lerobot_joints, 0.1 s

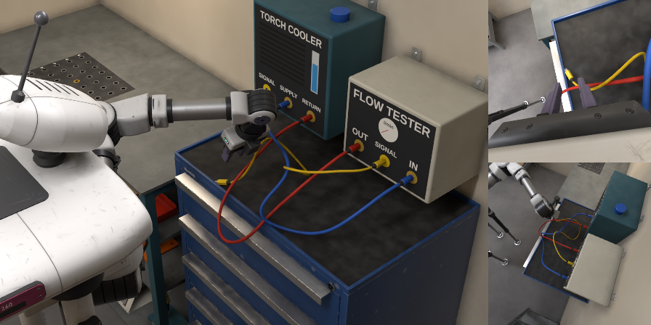R joints -68 109 86 103 98 107 -119, 714 239 1083, 1 52 -86, 100 -3 0, 32. Torso joints 666. Base. Camera -179 -977 2143, 49 65 -58, 79 -62 -2
{"j1.pos": -68.4, "j2.pos": 108.5, "j3.pos": 85.6, "j4.pos": 102.8, "j5.pos": 97.6, "j6.pos": 106.8, "j7.pos": -119.3, "grip.pos": 29, "t1.pos": 665.6, "forward.pos": 0.0, "left.pos": 0.0, "turn_left.pos": 0.0}

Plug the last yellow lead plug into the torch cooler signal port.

{"j1.pos": -68.5, "j2.pos": 106.6, "j3.pos": 88.8, "j4.pos": 103.2, "j5.pos": 98.2, "j6.pos": 104.9, "j7.pos": -123.2, "grip.pos": 29, "t1.pos": 665.0, "forward.pos": 0.1, "left.pos": 0.0, "turn_left.pos": 0.0}
